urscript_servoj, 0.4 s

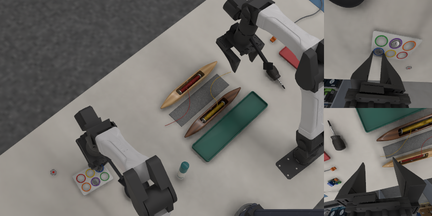R joints 0 26 74 81 88 1, 399 -292 967, -2 4 -100, 1 100 4, 75. L joints 5 19 105 45 90 0, 407 270 869, 20 -1 -98, 9 100 0, 25. Camera -44 622 2388, 29 -37 -88, -61 -78 13
servoj([0.0026, 0.4520, 1.2860, 1.4191, 1.5323, 0.0109]) # right
rq_move(0) # right
servoj([0.0882, 0.3337, 1.8297, 0.7807, 1.5748, -0.0021]) # left
rq_move(170) # left

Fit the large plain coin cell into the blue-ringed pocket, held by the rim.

servoj([0.0882, 0.2861, 1.7965, 0.9092, 1.5748, -0.0021]) # left
rq_move(126) # left
